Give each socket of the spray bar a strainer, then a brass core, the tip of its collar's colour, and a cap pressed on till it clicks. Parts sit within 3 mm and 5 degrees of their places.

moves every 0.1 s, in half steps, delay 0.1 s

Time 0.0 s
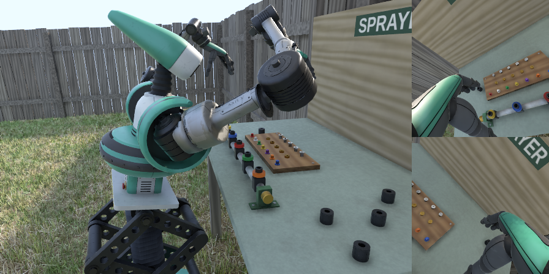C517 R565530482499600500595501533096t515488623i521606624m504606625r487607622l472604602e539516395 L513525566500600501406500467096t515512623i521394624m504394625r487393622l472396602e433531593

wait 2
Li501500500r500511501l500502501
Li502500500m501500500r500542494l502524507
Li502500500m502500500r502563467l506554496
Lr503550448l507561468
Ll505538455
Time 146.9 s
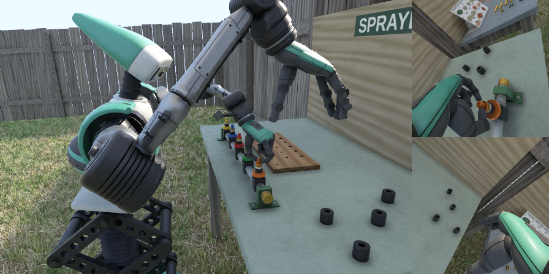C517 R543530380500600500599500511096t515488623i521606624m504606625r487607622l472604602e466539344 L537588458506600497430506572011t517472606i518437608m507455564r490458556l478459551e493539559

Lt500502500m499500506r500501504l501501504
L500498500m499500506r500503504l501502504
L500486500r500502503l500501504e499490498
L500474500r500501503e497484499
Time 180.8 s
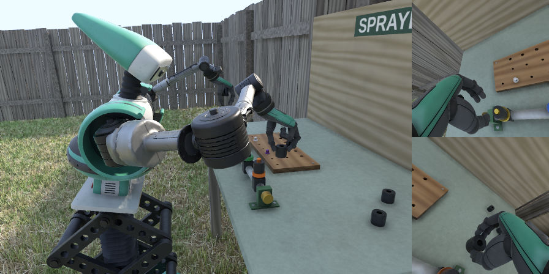C517 R552575460500600500600500508028t515525624i524568625m506568626r490542556l478542551e504536375 L521564596500600500412500452030t515476624i524431626m506431626r490460566l478461560e422550595

R442474591500494500500
R442484591
R445498589501494502500
R450512583
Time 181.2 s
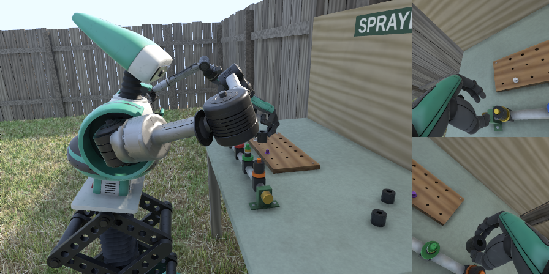C517 R540569479500600500599500512028t515525624i524568625m506568626r490542556l478542551e510531390 L521564596500600500412500452030t515476624i524431626m506431626r490460566l478461560e422550595

R463524562500496500500
R474530540500496500500
R488520518 L499498498
hold
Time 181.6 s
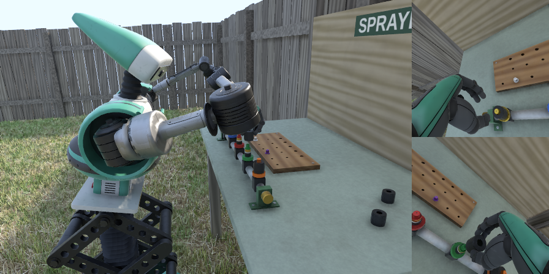C517 R532573492500600499599500515028t515525624i524568625m506568626r490542556l478542551e513530403 L521565596500600500412500452030t515476624i524431626m506431626r490460566l478461560e422550595

hold
hold
R498518501499500496500
R498538501497500492500
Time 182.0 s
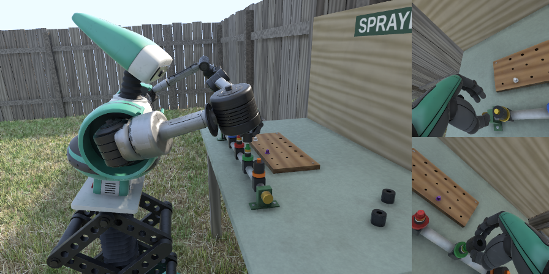C517 R532574493500600500599500516028t515525624i524568625m506568626r490542556l478542551e513531403 L521564596500600500412500452030t515476624i524431626m506431626r490460566l478461560e422550595

R498550501498500494500
R500548500
R501540497
R499530498t499510498r500501499
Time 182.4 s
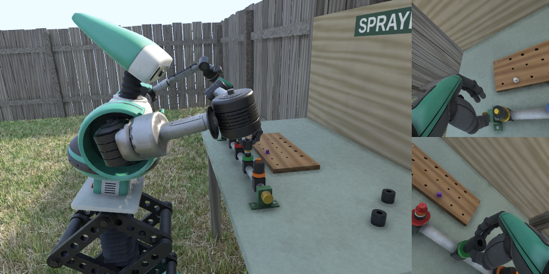C517 R532583493503600499599497516028t515525624i524568625m506568626r490542556l478542551e514534404 L521564596500600500412500452030t515476624i524431626m506431626r490460566l478461560e422550595

R500520500
R500512500
hold
hold
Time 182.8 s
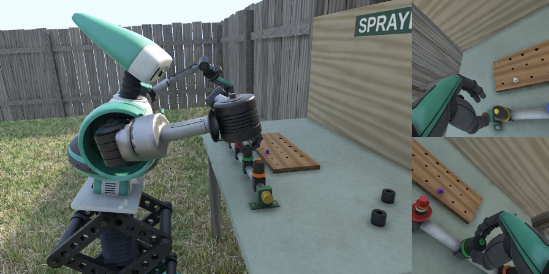C517 R532588493503600499599497516028t514525624i524568625m506568626r490543556l478542551e514536404 L521564596500600500412500452030t515476624i524431626m506431626r490460566l478461560e422550595

R500500500
hold
Rt501508498i500496499m500495498
Rt500503500i500499500m500498500
Rt500499500i500501500m500501500
Rt500499500i500502500m500502500
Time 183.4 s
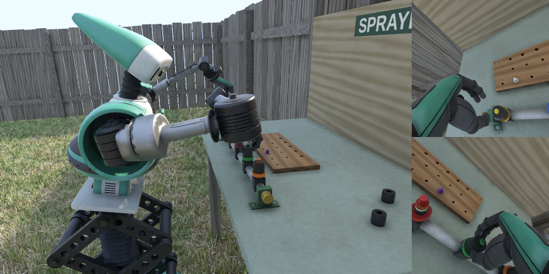C517 R532588493503600499599497516029t514524625i524568626m507569626r490543556l478542551e514536404 L521564596500600500412500452030t515476624i524431626m506431626r490460566l478461560e422550595

Rt500498500i500502500m500502500
Rt500498500i500503500m500502500
Rt500496500i500505500m500505500r500499501l500499501
Rm500504500r500499502
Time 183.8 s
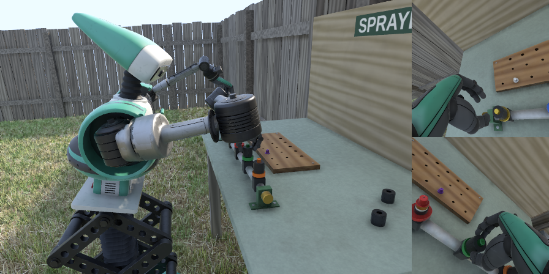C517 R532588493503600499599497516034t514522625i524571626m507571626r490543556l478542551e514536404 L521564596500600500412500452030t515476624i524431626m506431626r490460566l478461560e422550595

Rr500500505l501498505
Rt501499500r500499504l501499504
R499498498r500499507l501499506
R499486498501500504500
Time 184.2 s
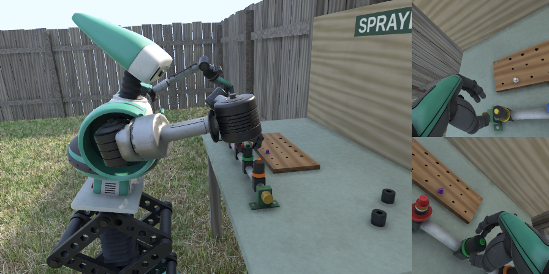C517 R532588493503600499599497516040t515519625i524574626m507575626r490541561l478540555e514536404 L521564596500600500412500452030t515476624i524431626m506431626r490460566l478461560e422550595

R496476498502500506500r500499504l500499503
R499474498r500500502
R499482498r500500501l500500501
R500490500
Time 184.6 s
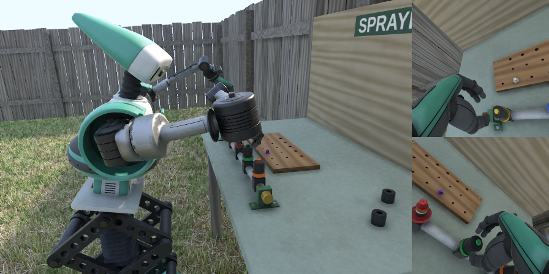C517 R531584493501600500599499515040t515519625i524574626m507575626r490540566l478539559e514535403 L521564596500600500412500452030t515476624i524431626m506431626r490460566l478461560e422550595

R498496501
hold
hold
Rt500504500i500497500m500496500
Rt500509500i500491500m500490500
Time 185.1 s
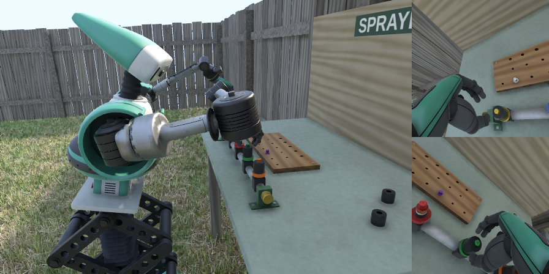C517 R531583493501600500599499515040t515519625i524574626m507575626r490540566l478539560e514535403 L521564596500600500412500452030t515476624i524431626m506431626r490460566l478461560e422550595

Rt500513500i500487500m500487500
Rt500505499i499497500m500497499
Rt501516495i499492497m499492496r500500498l501500498
Rt500503500i500497500m500497500r500500501l501500500
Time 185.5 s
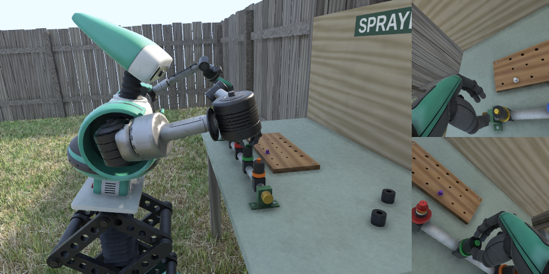C517 R531583493501600500599499516019t515530624i523565626m507564625r490540566l478539559e514535403 L521564596500600500412500452030t515476624i524431626m506431626r490460566l478461560e422550595

Rt500507498i500494499m500494499r500500499l500500499
Rt501514495i499491498m500492497r500500498l500501498
Rt500498501i500501500m500500501r500500501l500500501
R500504500t500499501i499500500m500500501r500500499l501500500
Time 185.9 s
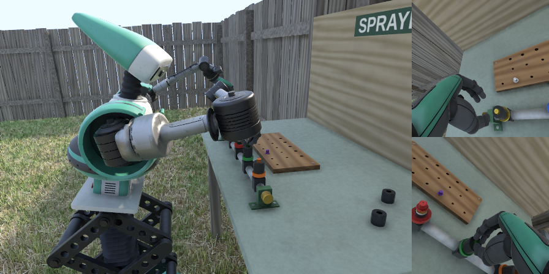C517 R531583493501600500599499516002t516541621i523557624m506558623r490540564l479540558e514535403 L521564596500600500412500452030t515476624i524431626m506431626r490460566l478461560e422550595

R500512500499500503500r500500498l500500498
R500518500t500502500i500498500m500498499
R500520500t500501500r500500497
R499526498t500501500i501500500m500499500r500501497l500501498
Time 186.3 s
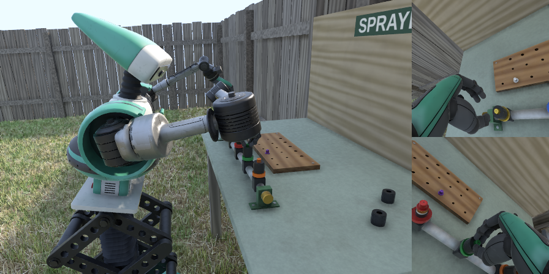C517 R531584493500600500599500516007t515537623i523559625m506558624r490540562l478540556e514535403 L521564596500600500412500452030t515476624i524431626m506431626r490460566l478461560e422550595

R501532497t500499500m500501501r500501498
R501534497r500501500l501500500
R500536500t500498501i500501501r500500502
R500536500t500500501i500500501m500500501l501499501
R500534500t500502500i500499500m500499500r499500500
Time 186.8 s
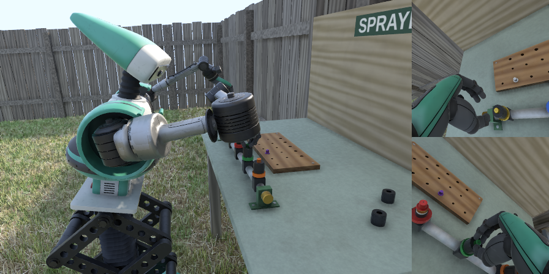C517 R531584493501600501599499515007t515536623i523558624m506558624r490541562l479540555e514535403 L521564596500600500412500452030t515476624i524431626m506431626r490460566l478461560e422550595

R500522500r500500498l500501499
R500510500t500501500
R500496500t500500501i500500501m500500501
R499486498t500499501r500500501
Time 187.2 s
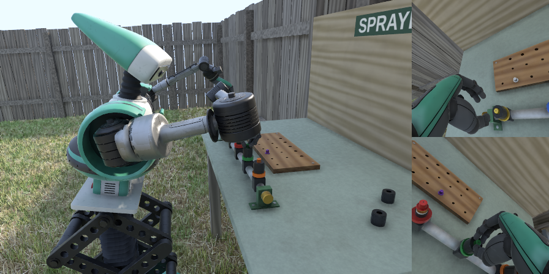C517 R531584493500600500599500515007t515536623i523558624m506558624r490541560l479541555e514535403 L521564596500600500412500452030t515476624i524431626m506431626r490460566l478461560e422550595

R499484498i500501500l500499501
Ri500499500m500498500r500500502l500499502
Rt500497500i500502500m500503500r500500502
Rm500503500r500500502l500500502
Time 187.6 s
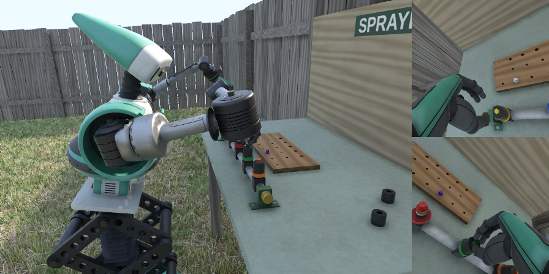C517 R531582493500600500599500516008t515535624i523559625m506558625r490541562l478540556e514534403 L521564596500600500412500452030t515476624i524431626m506431626r490460566l478461560e422550595

Ri500503500m500504500r500500502
R500498500t500493500i500507500m500507500r500500502l500500502
R498492501t500488500i500512500m500512500r500500502
R498484501t500484500i500516500m500516500
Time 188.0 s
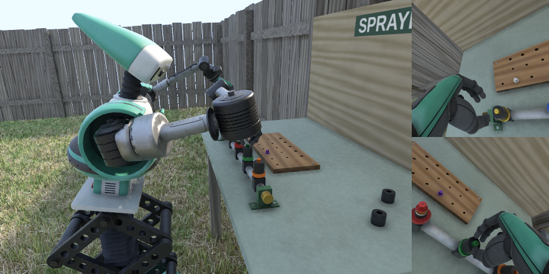C517 R531582493500600500599500515020t515530624i523564625m506565625r490541564l478540558e514534403 L521564596500600500412500452030t515476624i524431626m506431626r490460566l478461560e422550595

R499476498t500486500i500514500m500513500r500499501l501500501
R504466488500502500500i500508500m500508500
R508458473500506500500
R516460443500508500500l500499501
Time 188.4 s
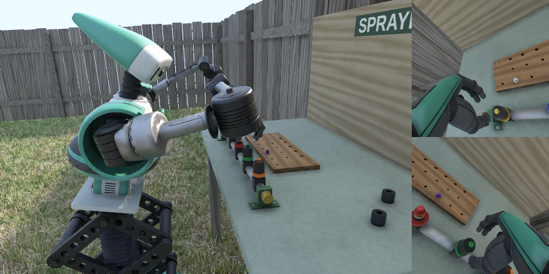C517 R532576491500600500599500515051t515514624i523580625m506580625r490540566l479540559e513532402 L521564596500600500412500452030t515476624i524431626m506431626r490460566l478461560e422550595

R524468415500508500500
R529480395500508500500
R532492388500510500500
R534502387500510500500
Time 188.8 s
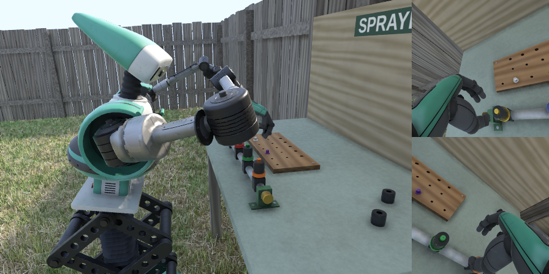C517 R537571474500600500600500509052t515513624i523580625m506580625r490540566l479539560e509531388 L521564596500600500412500452030t515476624i524431626m506431626r490460566l478461560e422550595

R532506388500510500500e454518408
R532508388500510500500e447518413
R532510388500510500500e444520422
R533510390499508498500
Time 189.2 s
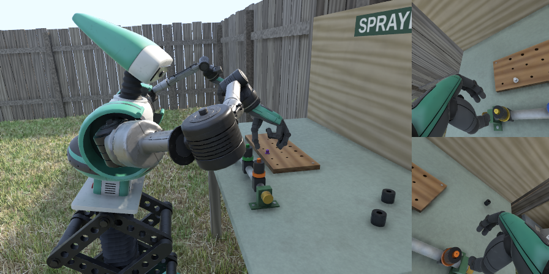C517 R543572451500600501600500501052t515513624i523580625m506580625r490540566l479539560e500535369 L521564596500600500412500452030t515476624i524431626m506431626r490460566l478461560e422551595

R531512391497508499500
R529514395498510501500
R528514400500510500500
R524508418500508500500
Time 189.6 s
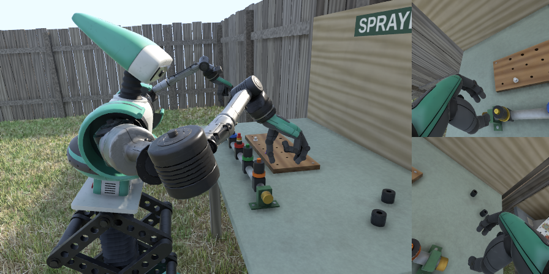C517 R549575428500600500600500495052t515513624i523580625m506580625r490540566l479539560e487540355 L521564596500600500412500452030t515476624i524431626m506431626r490460566l478461560e422550595

R517504440500506500500
R508502470
R503500491499502498500
hold
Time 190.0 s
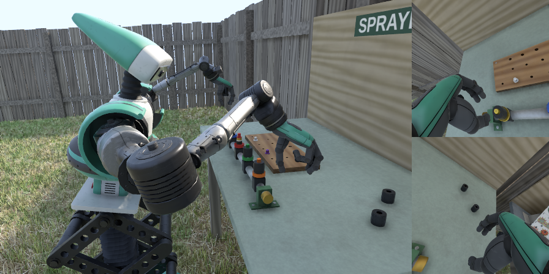C517 R552576418500600501600500492052t515513624i523580625m506580625r490540566l479539560e480543350 L521564596500600500412500452030t515476624i524431626m506431626r490460566l478461560e422550595

hold
B500500501
B502504510
R500500500 B505510525
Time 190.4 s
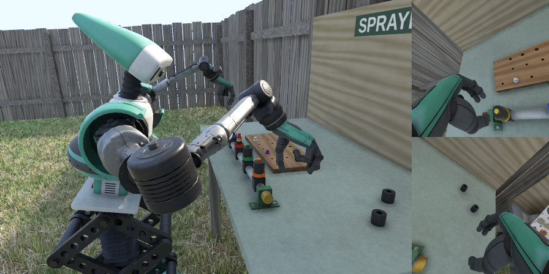C517 R553576418500600500600500492052t515513624i523580625m506580625r490540566l479539560e480543350 L521564596500600500412500452030t515476624i524431626m506431626r490460566l478461560e422550595

B509517543
B512522557
B513525566
B513526567
